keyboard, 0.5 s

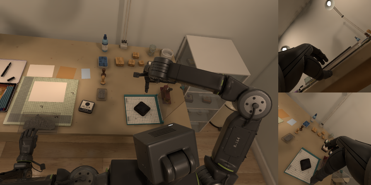R 133 622 563, 0 100 0, -3 0 100, 81, tips 13 -10 103, 18 89 104, 3 90 105, -11 90 102, -24 88 86. L -359 962 444, -5 47 88, 3 88 -47, 24, tips 12 -21 105, 18 -58 106, 4 -58 105, -10 -58 102, -24 -59 92. Camera 979, 13 77 62, 99 -16 0

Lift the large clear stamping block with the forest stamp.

L> r6 w6 x11 thumb 0 -6 0 index 0 6 0 middle 0 5 0 ring 0 5 0 little 0 6 0
